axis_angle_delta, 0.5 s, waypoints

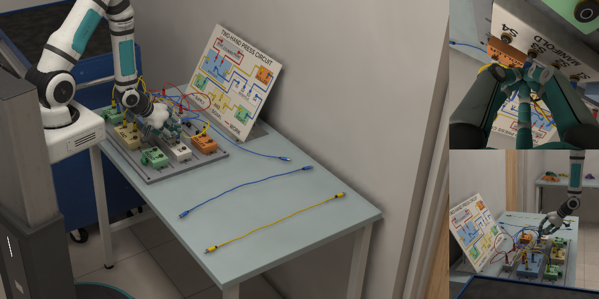R 508 -15 98, 64 -18 -75, 51 83 24, 6, tips 0 -12 146, 9 -3 146, 7 9 146, -5 9 146, -10 -4 146. Base. Camera -770 -1561 1346, 58 59 -55, 71 -70 0

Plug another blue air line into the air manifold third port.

position: -0.2 0.0 -0.4; rotation: 0.31 0.95 -0.02 1.7; gripper: 0.0; thumb: 0.0 0.5 -0.3; index: -0.5 0.2 -0.3; middle: -0.5 -0.6 -0.4; ring: 0.4 -0.7 -0.4; little: 0.6 0.3 -0.4
base: 0.0 0.0 -0.1
